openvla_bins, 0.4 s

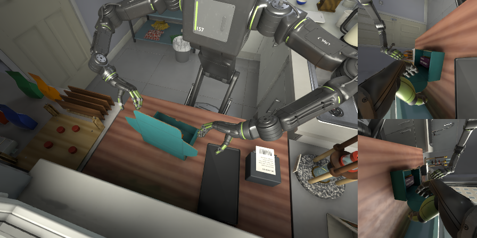R -222 -55 765, 5 96 28, 100 -4 -2, 58, tips 15 10 125, 21 83 125, 4 83 125, -12 84 122, -28 86 110. L 124 93 662, -53 71 46, 56 70 -44, 71, tips 15 -4 124, 21 -90 126, 4 -90 126, -13 -90 122, -28 -91 108. Base. Camera 770, -1 -55 -83

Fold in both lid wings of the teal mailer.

126 146 115 109 99 82 154 128 128 128 128 128 128 128 128 128 128 128 128 128 128 128 111 138 121 119 146 183 188 128 128 128 128 128 128 128 128 128 128 128 128 128 128 128 128 128 128
